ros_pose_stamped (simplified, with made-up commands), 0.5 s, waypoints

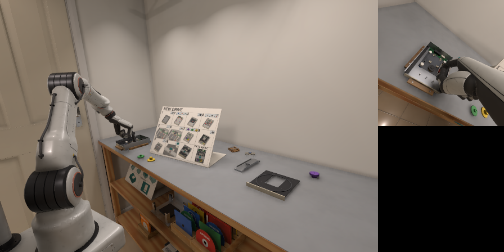R 608 414 49, -12 3 -99, 94 -31 -13, 0, tips 47 111 134, 41 156 172, 8 57 91, -14 53 83, -31 53 78. Base. Camera -138 -609 419, 81 54 -23, 54 -84 -7
pose: {position: {x: 0.6081, y: 0.4138, z: 0.0492}, orientation: {x: -0.807, y: -0.587, z: 0.039, w: 0.049}}
gripper: {position: 0.0000}
thumb: {thumb_x: 0.0469, thumb_y: 0.1110, thumb_z: 0.1339}
index: {index_x: 0.0412, index_y: 0.1558, index_z: 0.1721}
middle: {middle_x: 0.0076, middle_y: 0.0568, middle_z: 0.0905}
ring: {ring_x: -0.0138, ring_y: 0.0533, ring_z: 0.0834}
little: {little_x: -0.0310, little_y: 0.0531, little_z: 0.0776}
base: {forward: 0.0000, left: 0.0000, turn_left: 0.000}

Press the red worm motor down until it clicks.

pose: {position: {x: 0.6049, y: 0.4129, z: 0.0353}, orientation: {x: -0.807, y: -0.586, z: 0.047, w: 0.054}}
thumb: {thumb_x: 0.0469, thumb_y: 0.1109, thumb_z: 0.1338}
index: {index_x: 0.0412, index_y: 0.1556, index_z: 0.1722}
middle: {middle_x: 0.0076, middle_y: 0.0569, middle_z: 0.0912}
ring: {ring_x: -0.0139, ring_y: 0.0526, ring_z: 0.0839}
little: {little_x: -0.0307, little_y: 0.0531, little_z: 0.0775}
base: {forward: 0.0001, left: 0.0001, turn_left: 0.000}
